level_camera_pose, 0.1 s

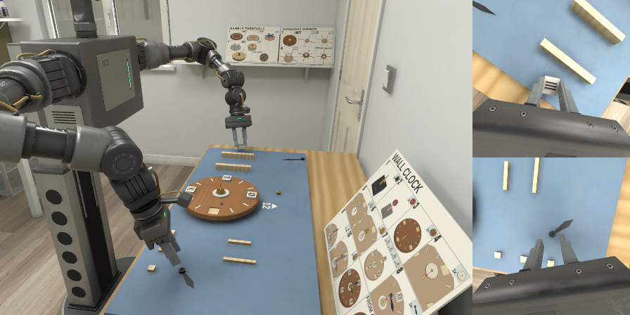R -140 498 583, 33 94 6, 19 0 -98, 32. L 22 511 1317, 12 90 -43, -96 0 -26, 29. Camera 566, 0 40 92, 100 0 0
R465625396533594506519500402032 L505628579512590457404500474029

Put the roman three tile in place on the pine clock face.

L504622569510590457403500477000
